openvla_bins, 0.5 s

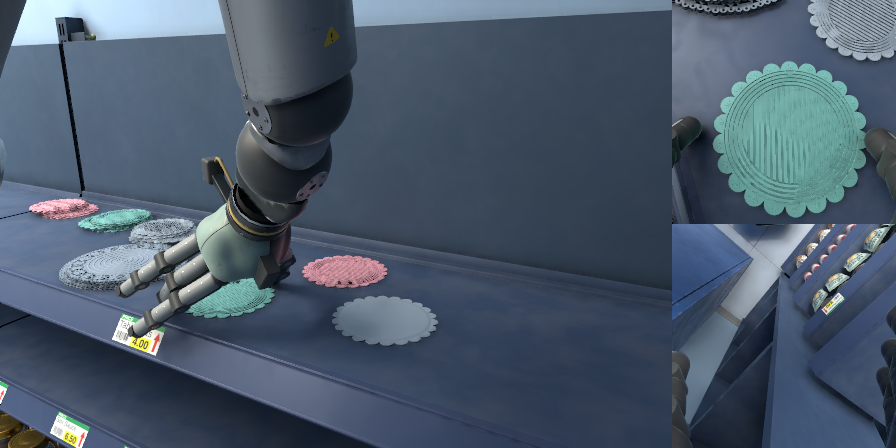R 154 -2 90, 1 96 29, -26 -28 92, 126, tips 0 -75 145, 23 74 147, 0 74 147, -23 74 147. L -128 75 588, -37 56 74, 82 -18 54, 110, tips 0 65 144, 23 -102 129, 0 -63 145, -23 -102 129. Camera 1406, -1 -96 -29

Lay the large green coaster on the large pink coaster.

128 128 128 128 128 128 255 128 128 128 128 128 128 128 128 128 128 128 128 127 128 128 128 128 128 168 128 124 128 128 128 128 128 131 128 128 128 128
